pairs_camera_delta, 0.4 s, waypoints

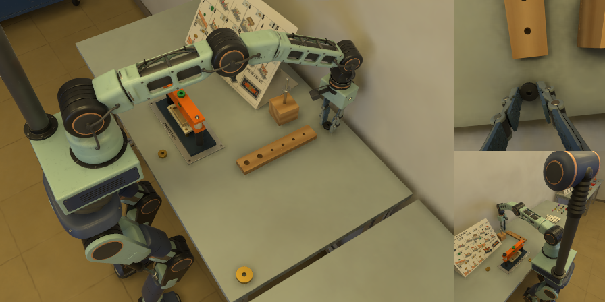R 325 -90 1471, 1 59 81, -64 -62 46, 29. Base. Camera 1168, -1 -59 -81

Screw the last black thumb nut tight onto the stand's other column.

position x=-90 y=-31 z=-66 rotation rx=-0.3 ry=-13.0 rz=-17.6 grip=-9
